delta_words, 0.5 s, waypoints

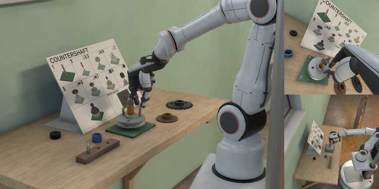R -19 545 1656, -4 100 5, -65 -6 76, 3, tips 21 48 177, 22 82 178, 9 64 89, -15 60 80, -31 59 73. Base. Camera 652, -1 30 95, 100 2 0

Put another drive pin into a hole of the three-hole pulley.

R right 21 near 24 tipaway 0 open 22t501486500i499516500m499498515r500497510l501496510 B500500500
